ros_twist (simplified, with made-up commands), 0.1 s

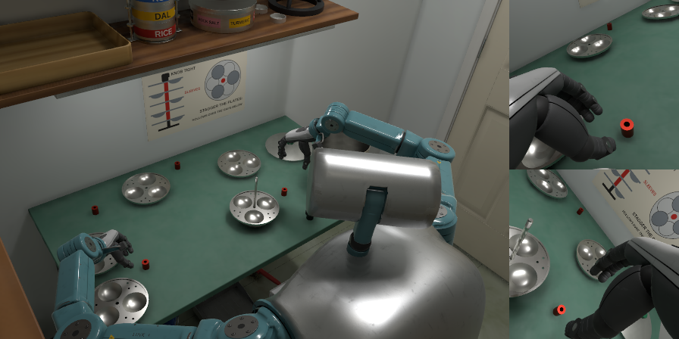R 599 -336 182, 0 0 -100, 97 26 0, 70, tips 15 5 124, 21 89 126, 4 89 125. L 626 223 62, -16 -44 -89, -94 34 0, 34, tips 15 -22 125, 21 -71 125, 4 -71 125. Base. Camera -206 500 1042, 60 -51 -62, -61 -79 6

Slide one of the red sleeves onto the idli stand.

right_twist: {linear: {x: 0.000, y: 0.000, z: 0.000}, angular: {x: 0.00, y: 0.00, z: 0.00}}
right_gripper: {position: 0.070}
right_thumb: {thumb_x: 0.000, thumb_y: 0.000, thumb_z: 0.000}
right_index: {index_x: 0.000, index_y: 0.000, index_z: 0.000}
right_middle: {middle_x: 0.000, middle_y: 0.000, middle_z: 0.000}
left_twist: {linear: {x: 0.000, y: 0.000, z: 0.000}, angular: {x: 0.00, y: 0.00, z: 0.00}}
left_gripper: {position: 0.034}
left_thumb: {thumb_x: 0.000, thumb_y: 0.000, thumb_z: 0.000}
left_index: {index_x: 0.000, index_y: 0.000, index_z: 0.000}
left_middle: {middle_x: 0.000, middle_y: 0.000, middle_z: 0.000}
cmd_vel: {linear: {x: 0.000, y: 0.000}, angular: {z: 0.00}}
